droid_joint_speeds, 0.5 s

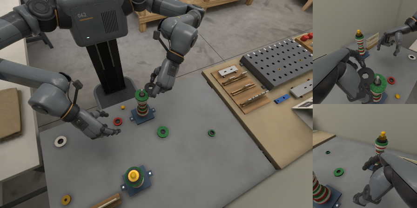R joints 66 79 -64 115 90 -41 57, 604 -127 988, -14 55 -82, 99 14 -7, 45, tips 17 5 124, 27 88 125, 6 44 77, -13 40 66. L joints 57 63 -36 115 91 -68 45, 556 66 1054, -28 -42 -87, -90 43 8, 25, tips 16 -18 107, 27 -75 109, 6 -45 65, -13 -42 58. Torso joints 588. Camera 873 -102 1555, -42 27 -87, 45 89 6

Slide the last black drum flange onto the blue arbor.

[0.00, 0.00, 0.00, 0.00, 0.00, 0.00, 0.00, 0.00, 0.000, -0.026, -0.003, 0.004, 0.026, -0.003, 0.000, 0.120, 0.074, 0.000, 0.000, 0.000, 0.00, 0.00, 0.00, 0.00, 0.00, 0.00, 0.00, 0.89, 0.002, -0.002, -0.001, 0.000, 0.000, 0.000, 0.000, 0.000, -0.002, 0.000, 0.000, -0.002, 0.000]
